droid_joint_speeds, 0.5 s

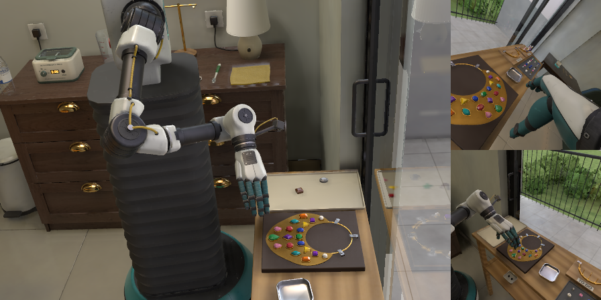R joints -32 56 121 4 -98 114, 262 -525 147, 1 -17 -99, 7 -98 17, 96, tips 15 -12 123, 21 104 125, 4 106 125, -13 107 122, -28 104 102. Torso joints 444. Base. Camera 147 -1714 1086, 3 84 -54, 99 -10 -10

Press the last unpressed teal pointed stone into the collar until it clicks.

done
